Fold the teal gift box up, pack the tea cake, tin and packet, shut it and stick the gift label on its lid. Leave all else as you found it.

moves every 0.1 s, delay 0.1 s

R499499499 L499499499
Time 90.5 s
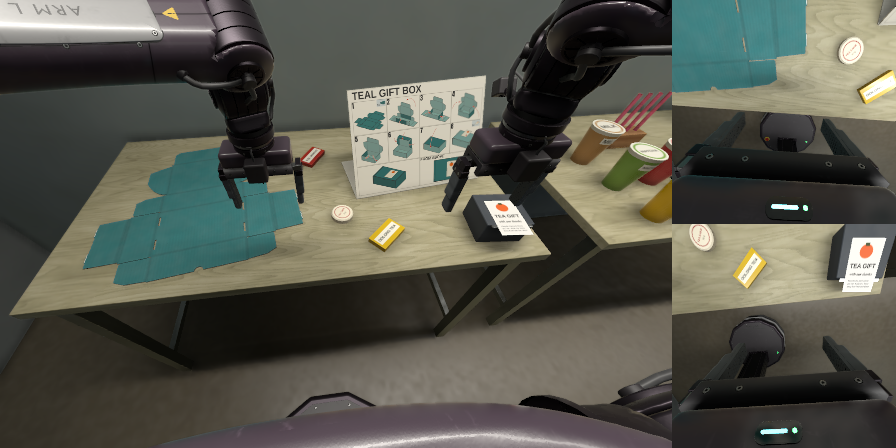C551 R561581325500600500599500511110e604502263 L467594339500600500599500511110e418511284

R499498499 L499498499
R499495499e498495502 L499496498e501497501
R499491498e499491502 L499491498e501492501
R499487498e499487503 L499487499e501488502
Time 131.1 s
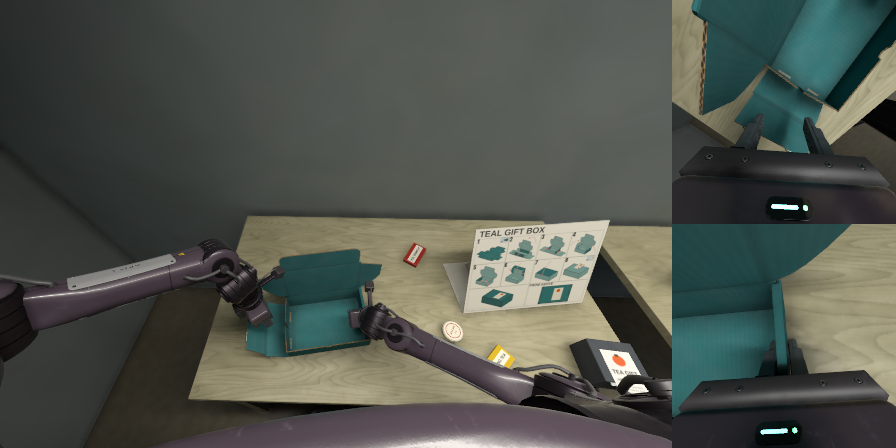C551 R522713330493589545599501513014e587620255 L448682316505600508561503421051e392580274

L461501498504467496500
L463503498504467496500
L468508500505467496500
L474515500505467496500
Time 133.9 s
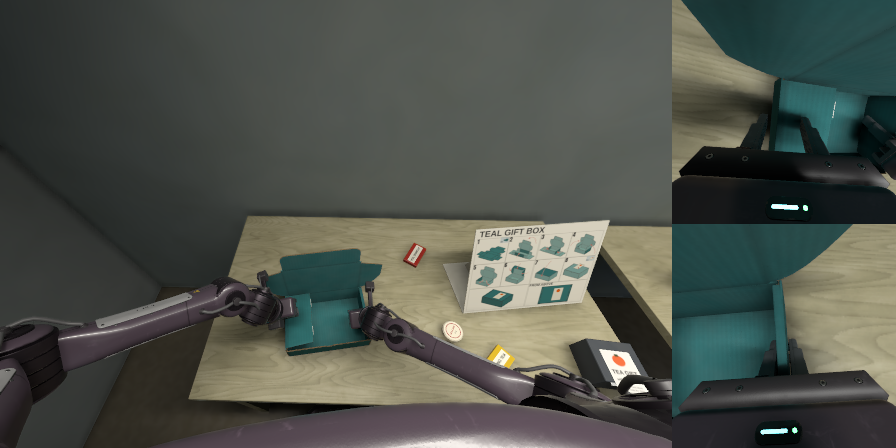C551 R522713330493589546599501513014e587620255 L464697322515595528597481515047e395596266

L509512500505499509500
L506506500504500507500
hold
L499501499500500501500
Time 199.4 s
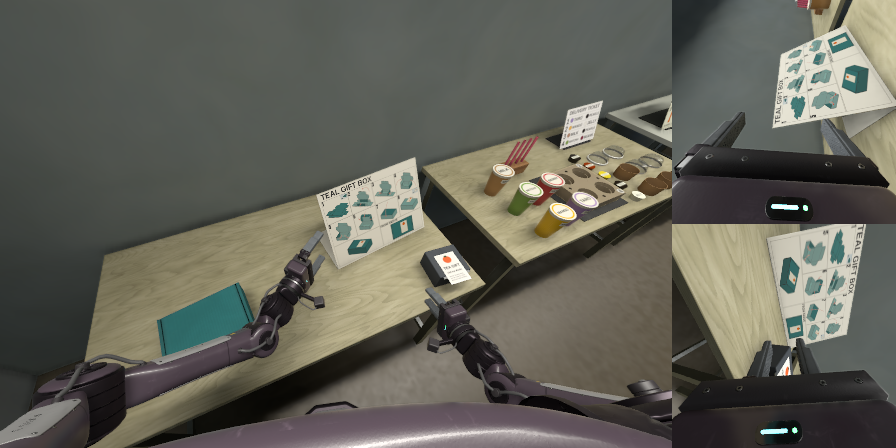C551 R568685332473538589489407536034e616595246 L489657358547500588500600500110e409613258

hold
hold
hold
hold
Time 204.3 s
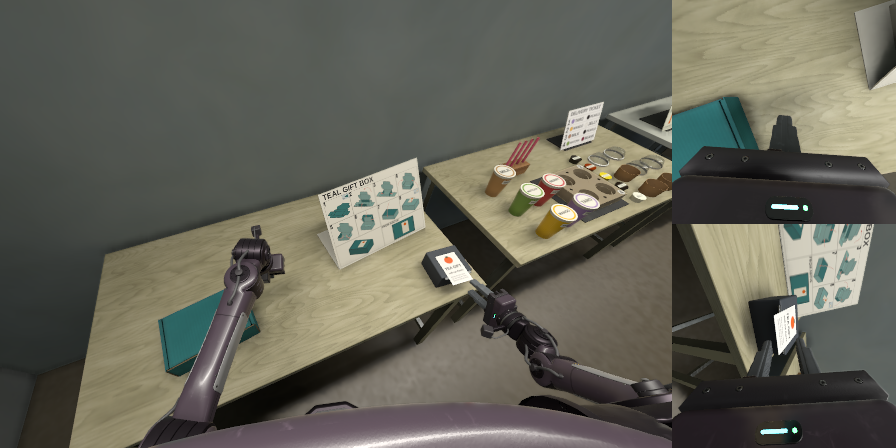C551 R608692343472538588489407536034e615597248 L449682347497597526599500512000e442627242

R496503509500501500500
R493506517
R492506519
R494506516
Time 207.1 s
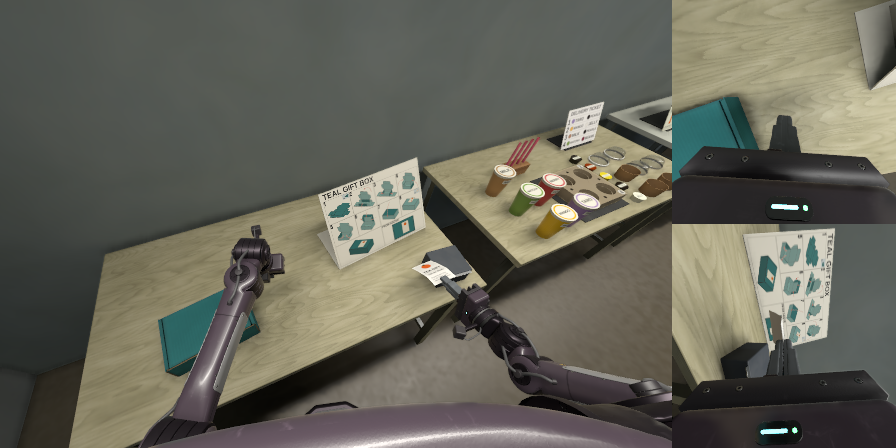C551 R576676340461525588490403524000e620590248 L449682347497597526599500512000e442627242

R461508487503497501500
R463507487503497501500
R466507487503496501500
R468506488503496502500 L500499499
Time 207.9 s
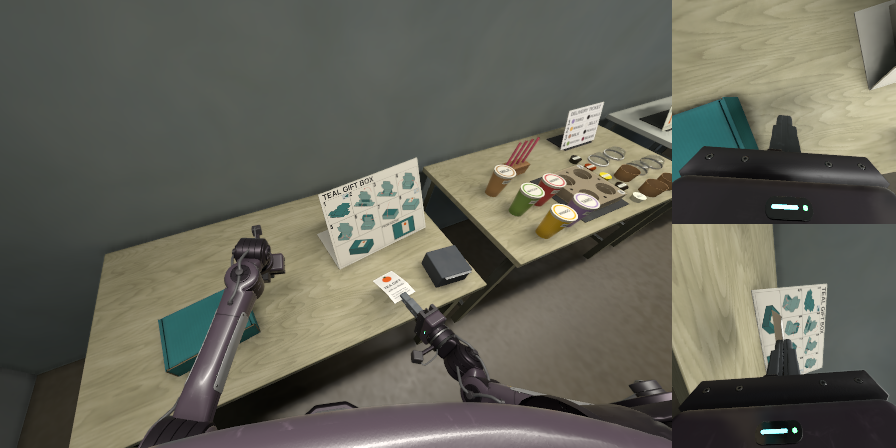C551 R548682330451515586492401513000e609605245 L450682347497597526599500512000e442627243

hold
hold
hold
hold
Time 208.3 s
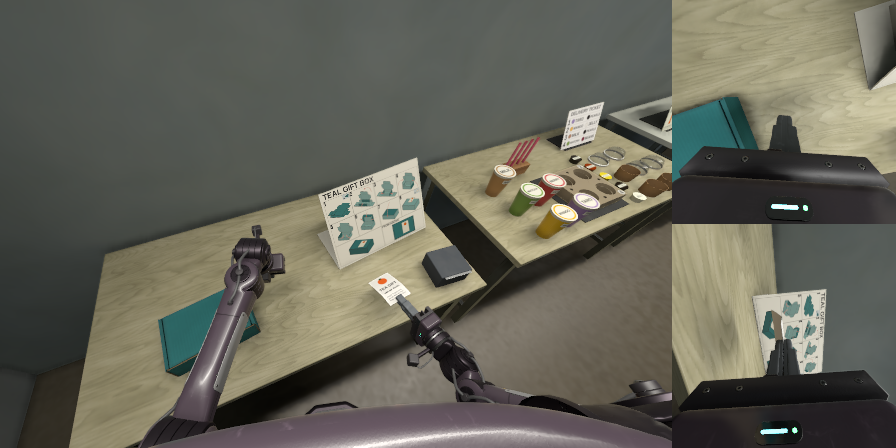C551 R546683329450514585493401512000e608607245 L450682347497597526599500512000e442627243

hold
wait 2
R500499500 B499503500
B497510500
R498499499 B495521500
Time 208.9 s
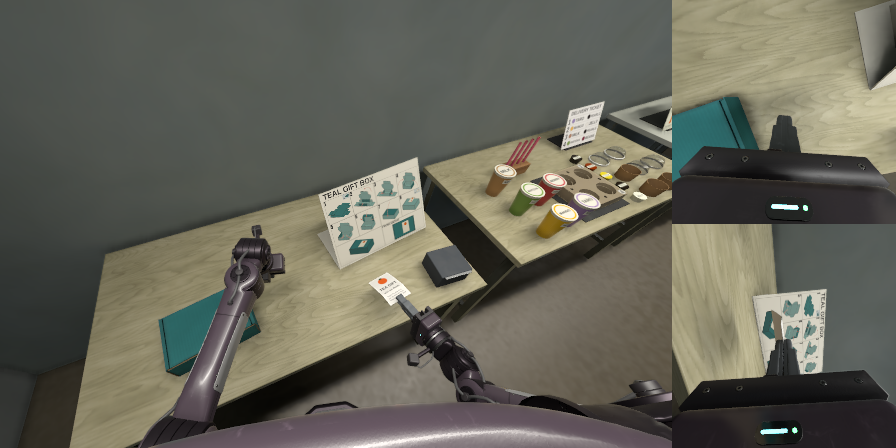C551 R545683330450514585493401512000e607607245 L449682347497597526599500512000e442627242

B492533500
B489543500
B487551500
B486556501
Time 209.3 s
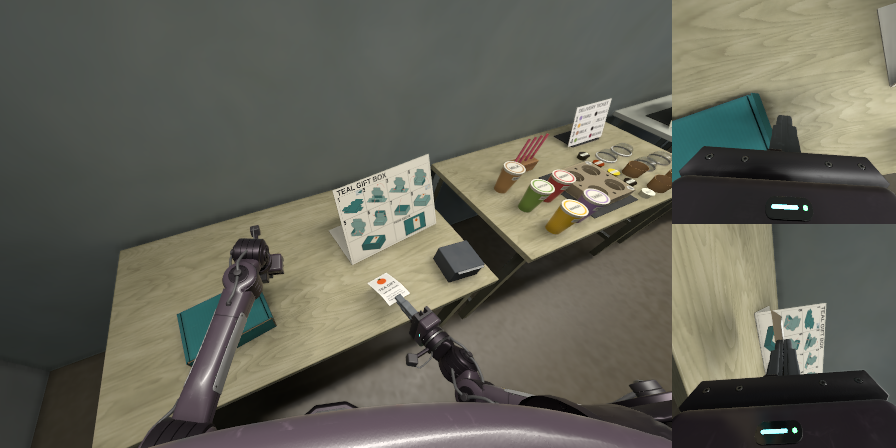C551 R544683329450514585493401512000e609607246 L448682347497597526599500512000e444627243

B485560501
B484561500
B484561500
B485559500
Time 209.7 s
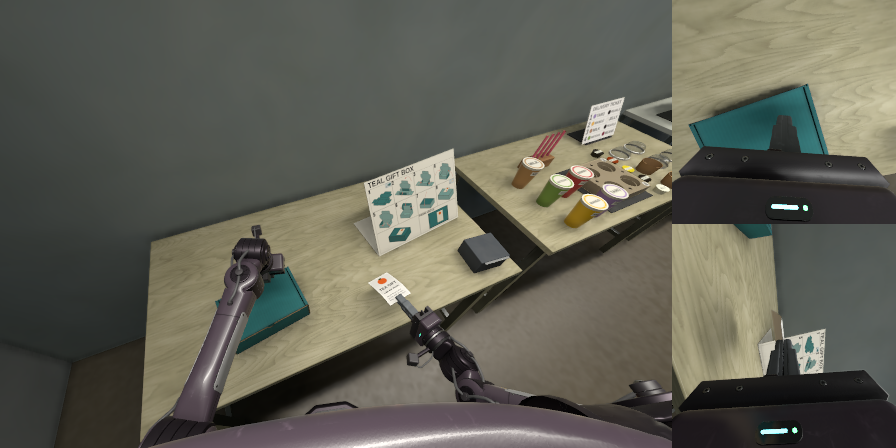C551 R546683330450514585493401512000e611607246 L450682347497597526599500512000e446627244

B486555500
B488548500
B490540501
B492531501
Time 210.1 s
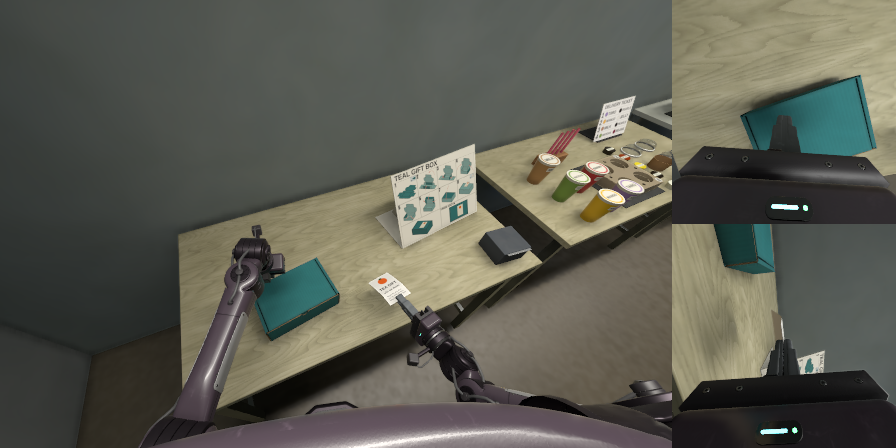C551 R546682330450514585492401512000e611607246 L450682347498597526599499512000e446627244

B495520500
B498509500
hold
hold
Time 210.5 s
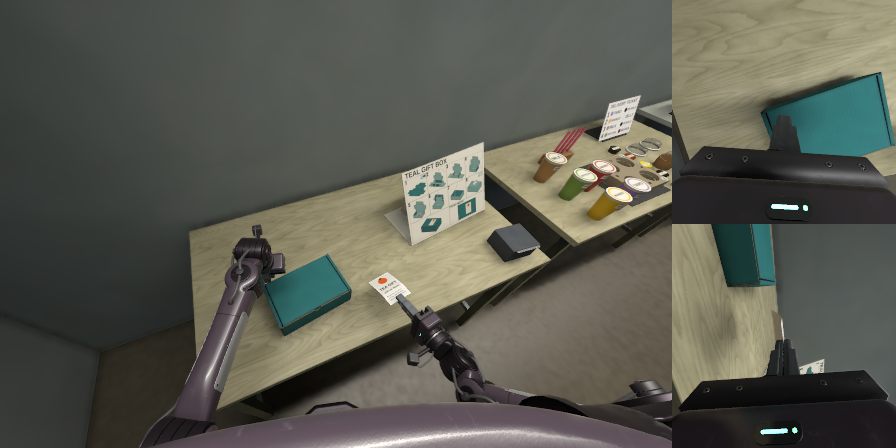C551 R547682330450514585492401512000e609607246 L451682348498597526599499512000e444627243

hold
hold
hold
hold
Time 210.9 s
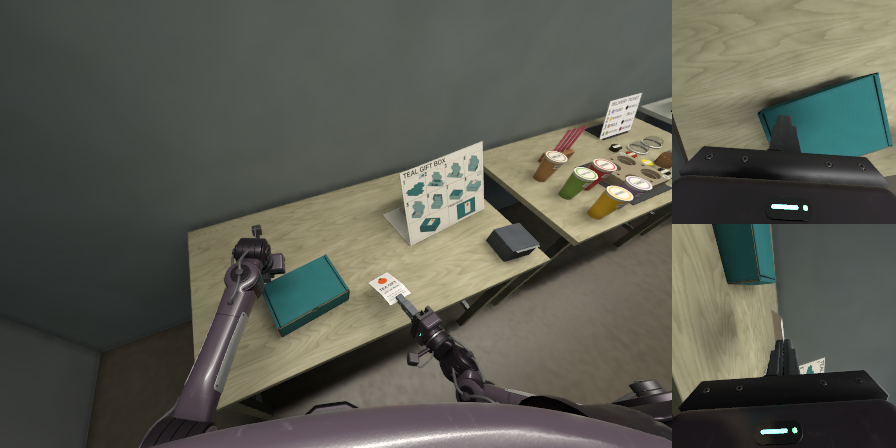C551 R545683330450514585493401512000e607607245 L449682347497597526599500512000e442627242

hold
hold
R479489502 L502500497494498499500
R458479504 L503500495487496499500
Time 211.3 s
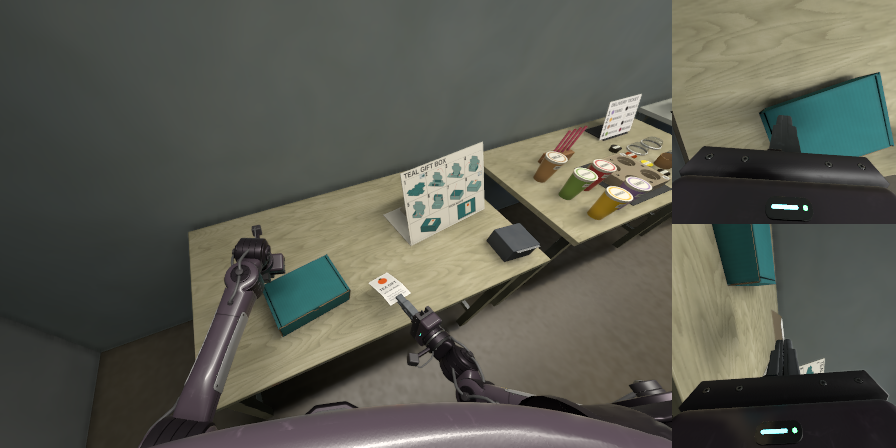C551 R545682330450514585492401512000e607607245 L450682347497597524599500512000e442627243

R450477505 L502499496485496499500
R450479505 L501500495485496498500
R450484504 L502500496491498499500
R451491504 L501499497497499500500
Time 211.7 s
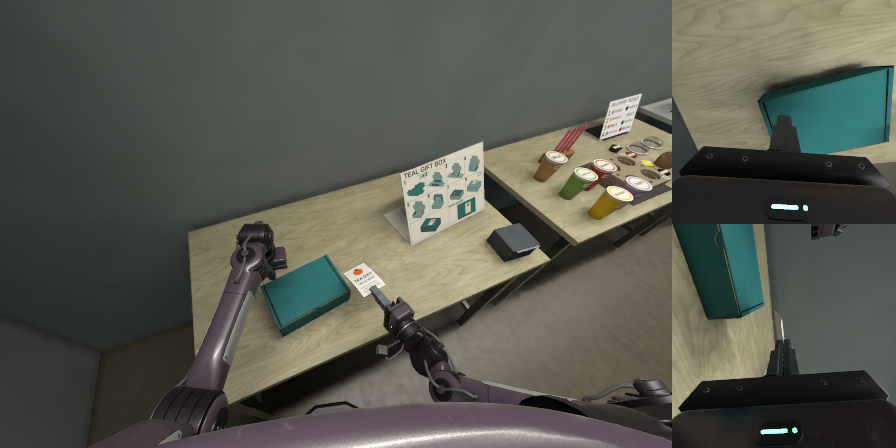C551 R523673332450514585493401512000e605609247 L451682345499600503598501518000e445624252

R452500503
R455506503
R459512503
R462515504
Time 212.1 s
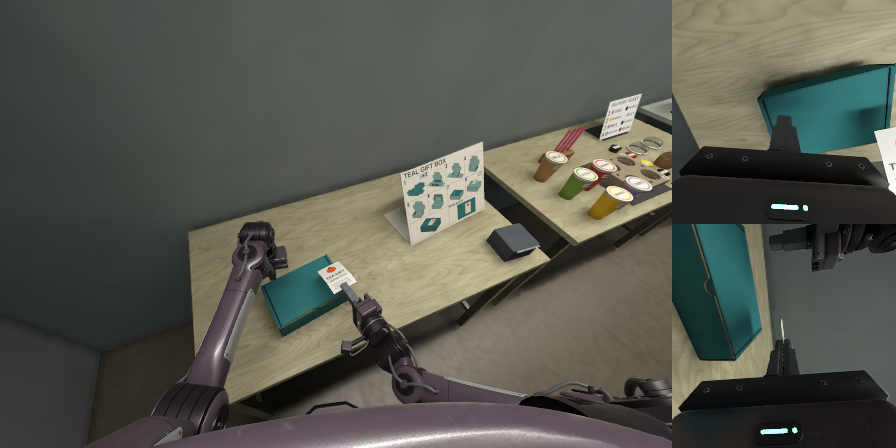C551 R505673334450514585493401512000e593617249 L451682345498600502598501519000e445624253

R466516503e465514508
R470515502
R473513502 L500499499
R477510501
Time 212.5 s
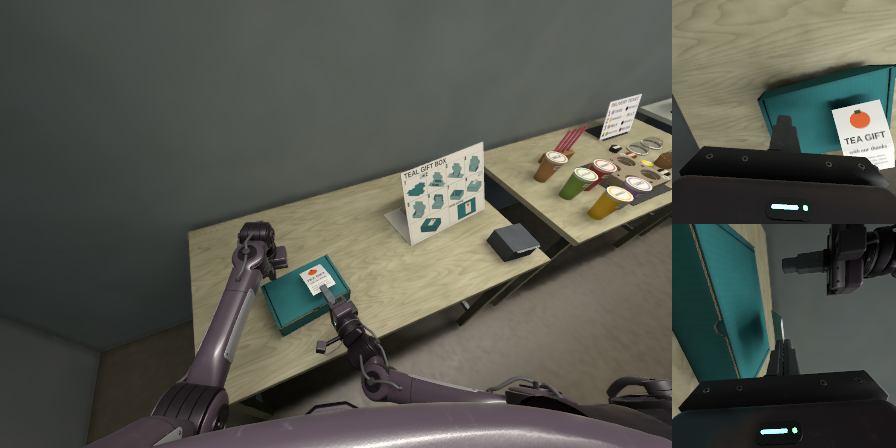C551 R488681336450514585493401512000e578624252 L452682345498600502598501519000e445624253

R488505501
R497502500
R501500499
hold
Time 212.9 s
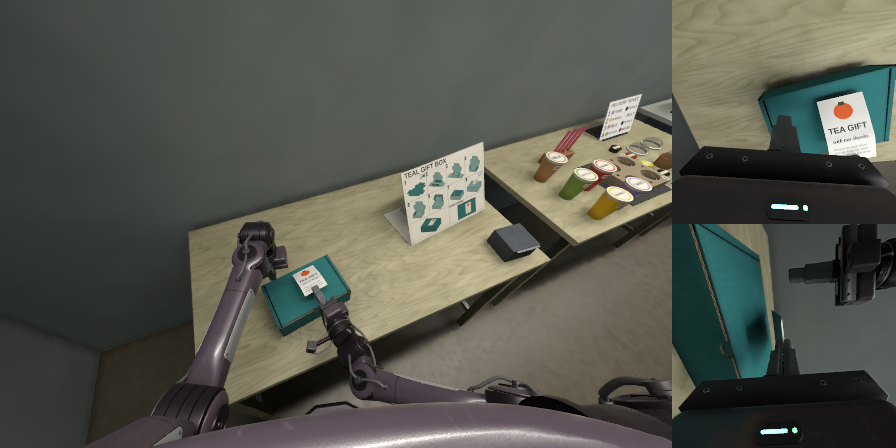C551 R484684337450514585493401512000e571626252 L452682345498600502598501519000e445624253

hold
hold
R500500499
R501500499
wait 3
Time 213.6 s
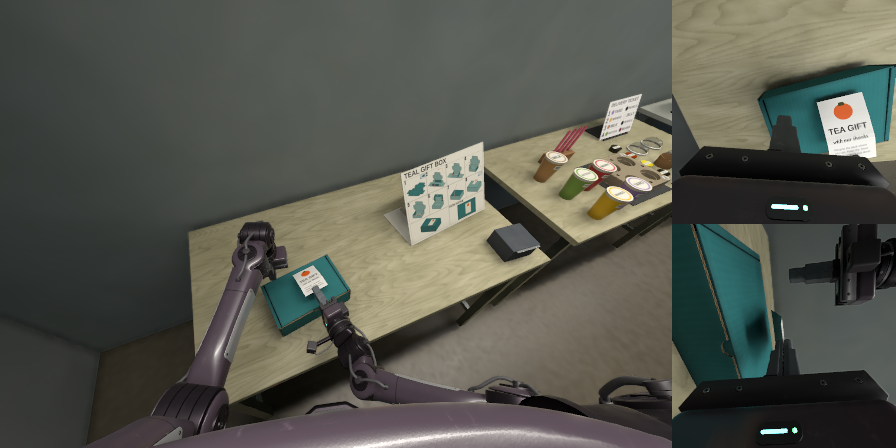C551 R484684337450514585493401512000e571626252 L452682345498600502598501519000e445624253

R502508499 L516501507
R503517498 L531503515
R503519498 L536504518
R502516498 L534505517
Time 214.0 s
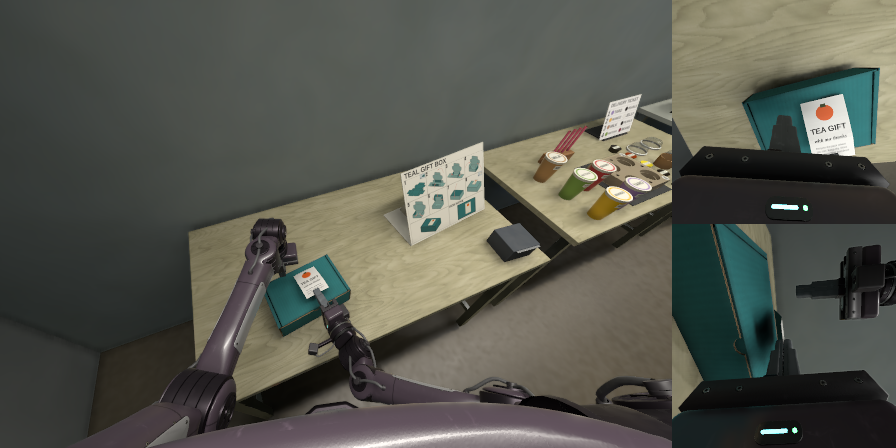C551 R485689337450514585493401512000e569626252 L460683350498600502598501519000e448622258

R501512498 L531508514
R500508498 L525512511
R500504498 L515517506
L507520502
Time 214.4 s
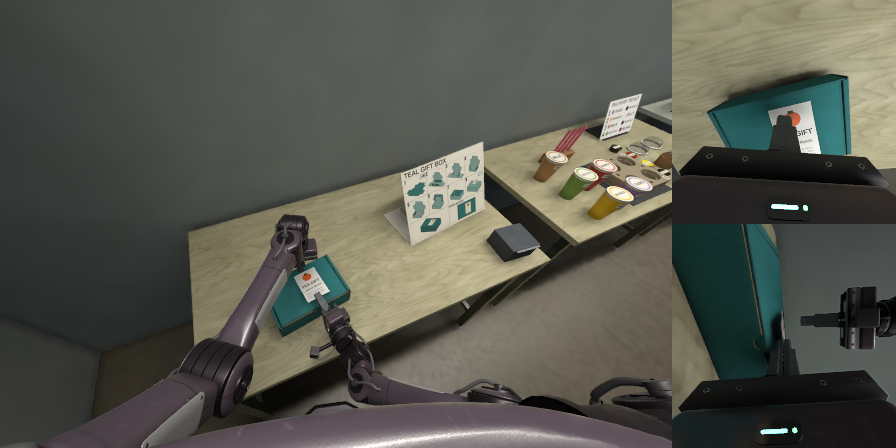C551 R485694336450514585493401512000e563627251 L472688356498600502598501518000e454616267

L502517500
L500513499
L499510499
R500499499500500500514 L499509498
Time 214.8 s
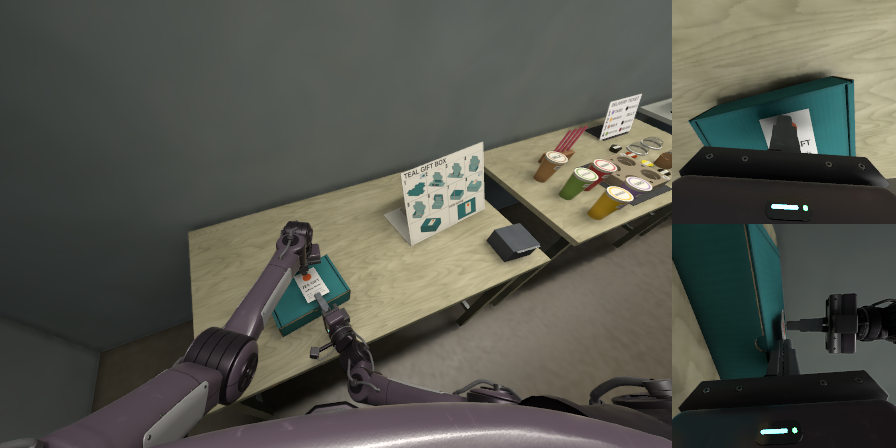C551 R485694336450514585493401512000e563627251 L473696356498600502598501519000e456613270

L500507499
R500499499 L500509499500501500500
R500498499
hold
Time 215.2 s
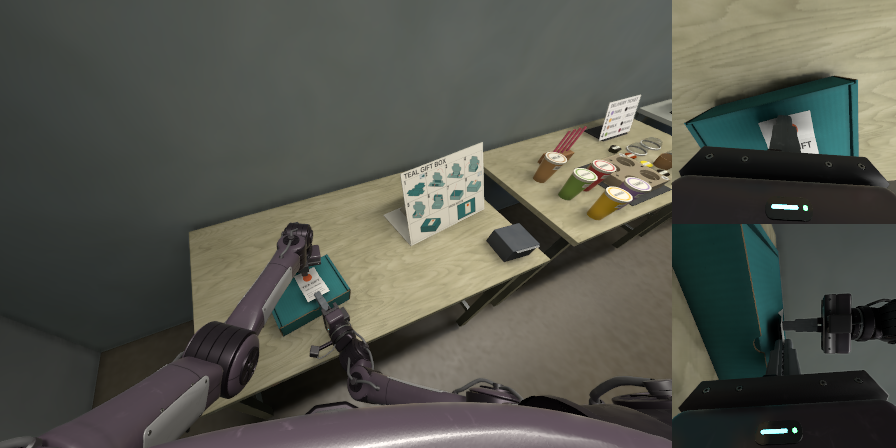C551 R485693337450514585493401512008e563627253 L474698357498600502598501518000e456612273

R500499499
R500498500
R500497501
R501497499
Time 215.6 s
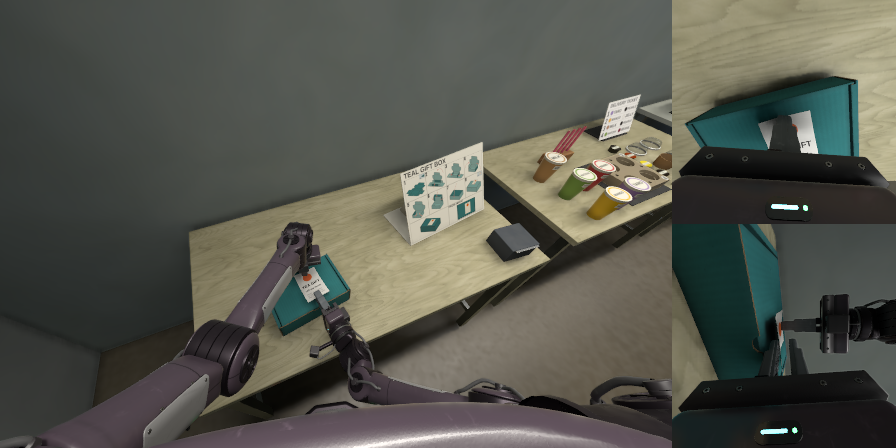C551 R485693337450514585493401512014e564627253 L473698358498600502598501518000e456611274

R506497491 L500508498
R511496482
R513495478
R513495477
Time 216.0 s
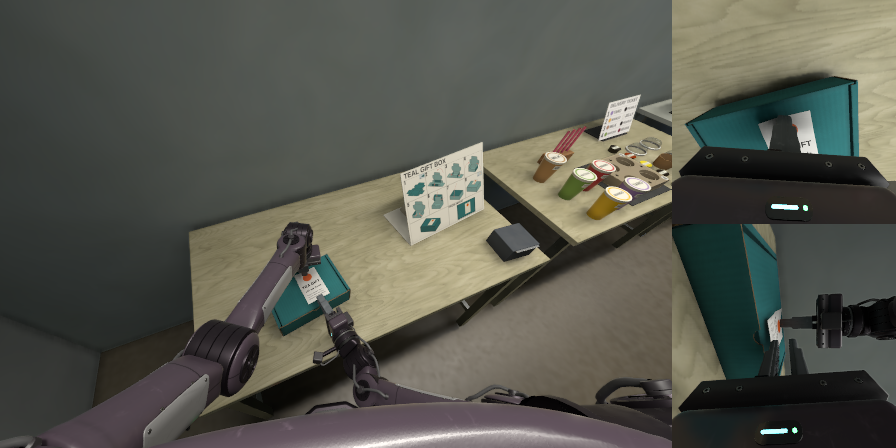C551 R488691332450514585493401512014e569627251 L473697358498600502598501518000e456611274

R513495478
R512495480
R507497488
R502498496
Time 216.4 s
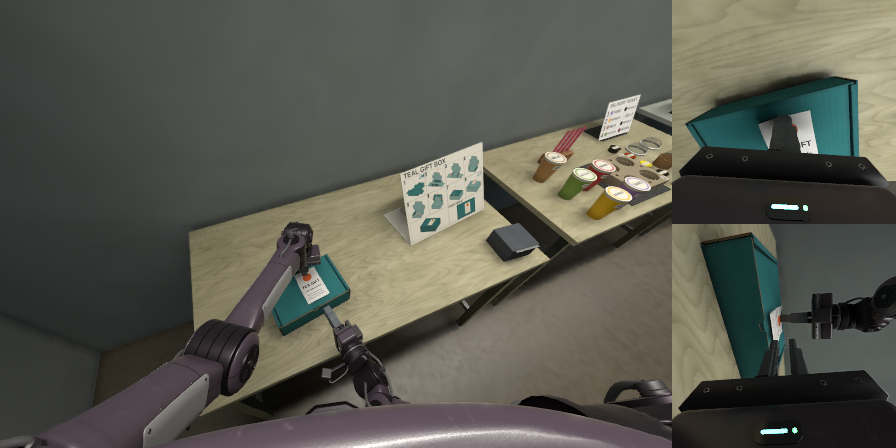C550 R493689323450515585493401512014e576625246 L473697358498600502598502518000e456611274

hold
hold
R500500501
hold
R500500502
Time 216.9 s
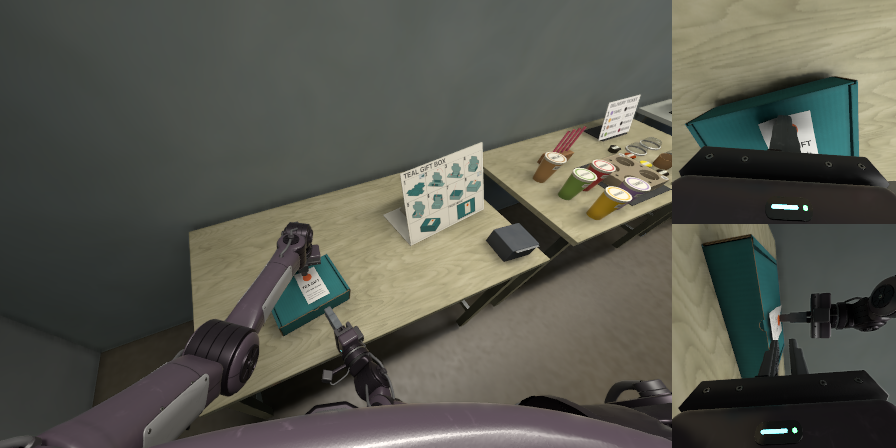C551 R494689322450514585493401512014e577625245 L473697358498600502598502518000e456611274

hold
hold
hold
L500500498
L501494497e495507492
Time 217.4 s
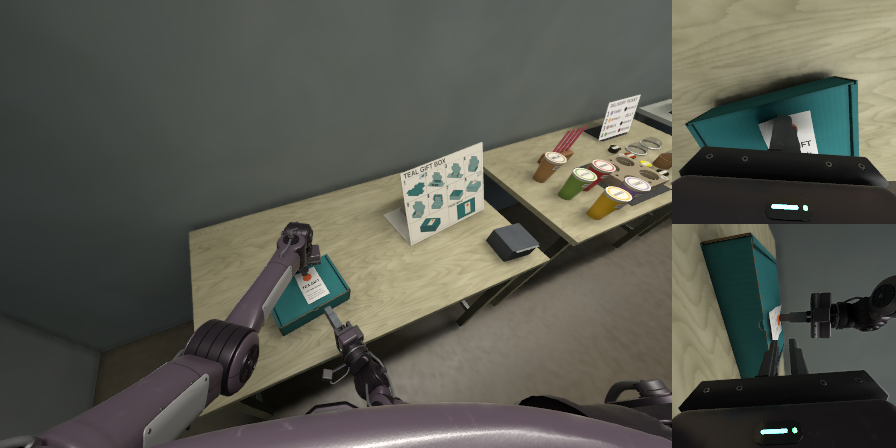C551 R494689323450514585493401512014e577625245 L473697358498600502598502518000e456611274

R500500500 L506492489e494512485
L509495481e495513482
L506506484e498505491
L501513493e500497504
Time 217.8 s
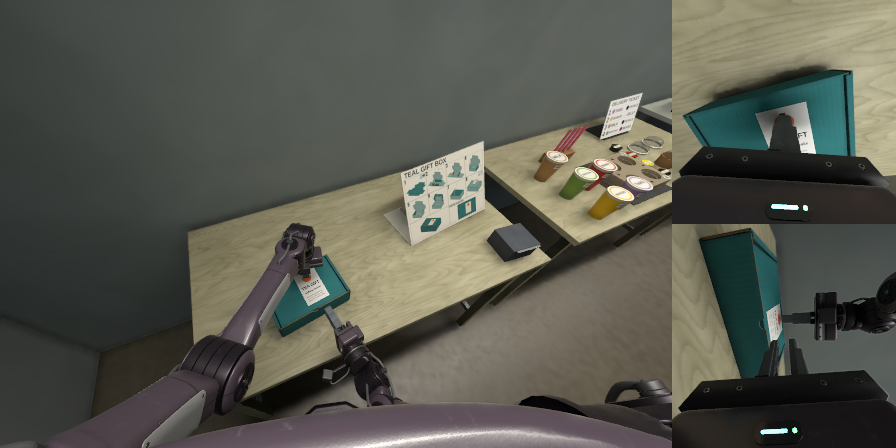C551 R494689322450514585493401512014e577625243 L476695352498600502598501518000e454616266

L499510499e500495507
Le500497504
L499508500
R500500501
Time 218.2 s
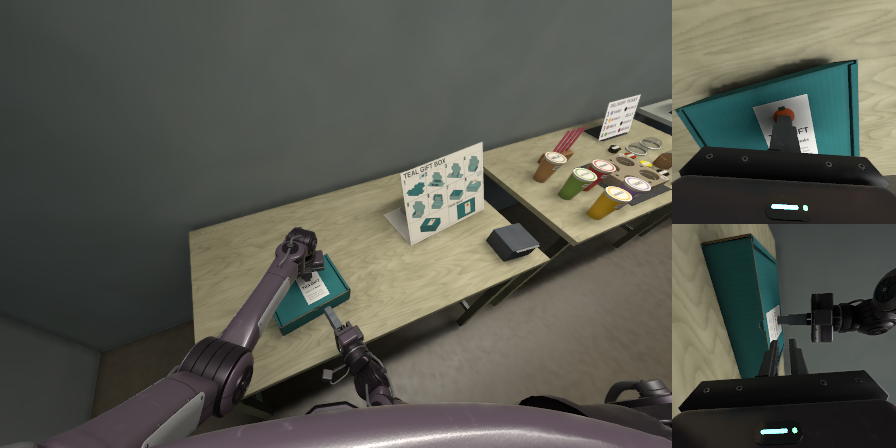C550 R494689323450514585493401512014e577625245 L476698353498600502598501518000e454616269

hold
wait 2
L499506500
L499500500
L500494499
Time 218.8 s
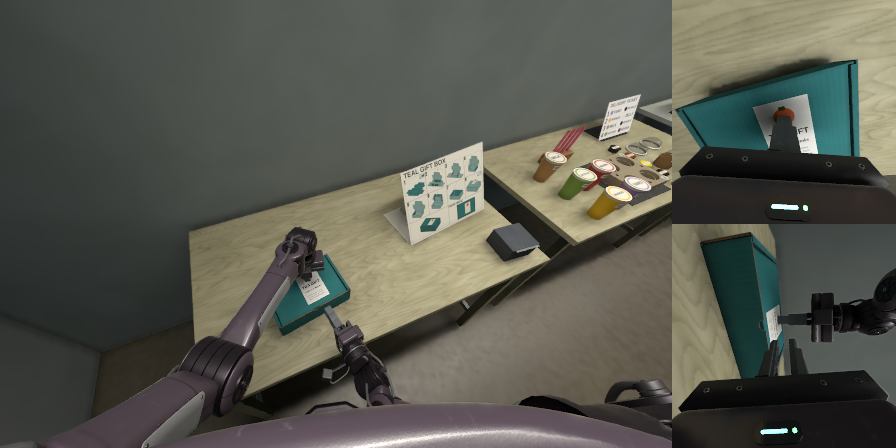C551 R494689323450514585493401512014e577625245 L476697353498600502598501518000e454616269

L505492491
L510496481e496509484
L507506484e496504492
L502512493e499497503
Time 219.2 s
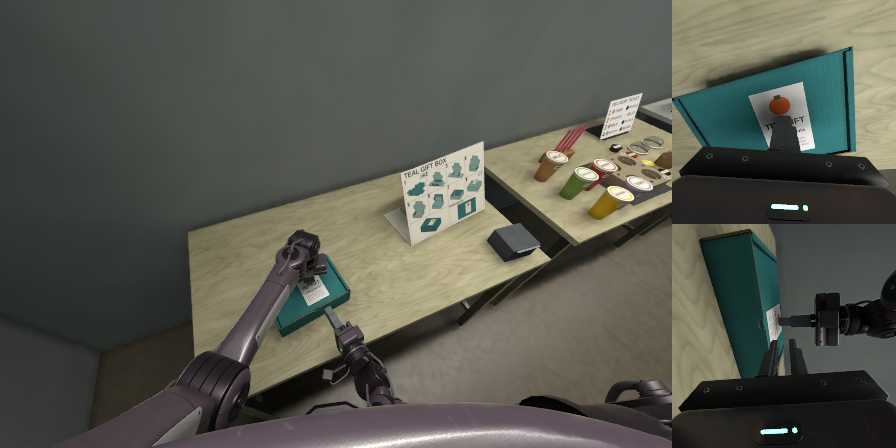C551 R494689322450514585493401512014e578625243 L479696347498600502598501518000e452619262

L499510499
hold
L499508500
hold
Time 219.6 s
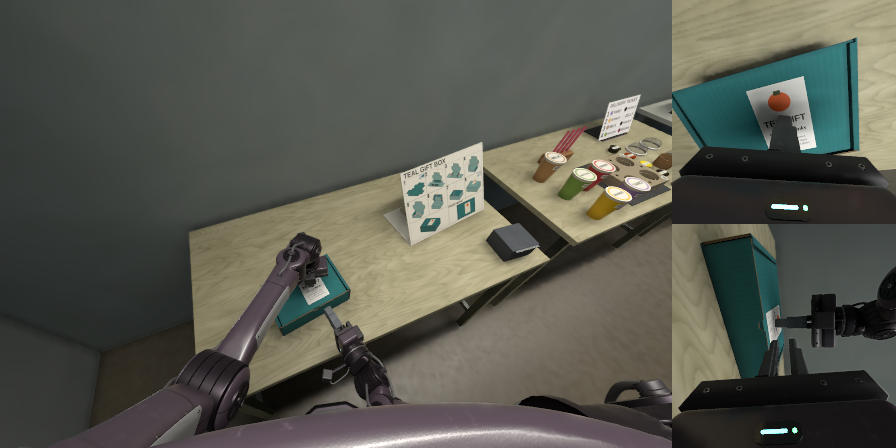C551 R494689323450514585493401512014e577625245 L479698348498600502598501518000e452619264

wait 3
L499506500
L499500500
L500493498
L505492490
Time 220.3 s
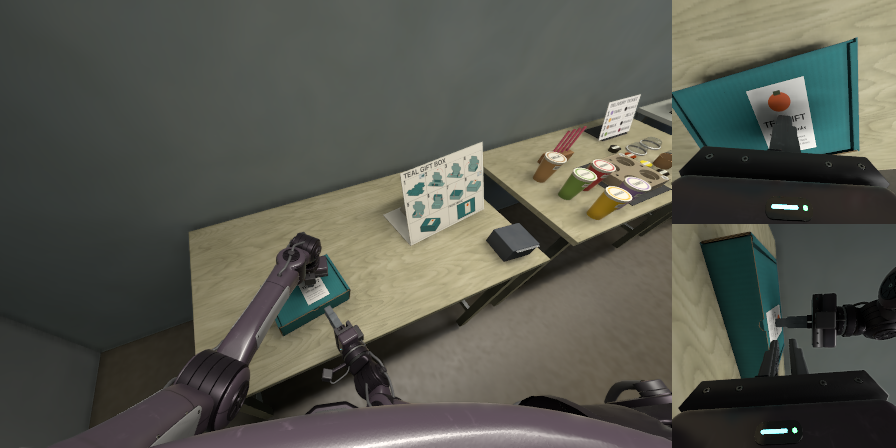C551 R494689323450514585493401512014e577625245 L479698347498600502598501518000e452619264

L510496481
L507506485
L502513494
L499510500
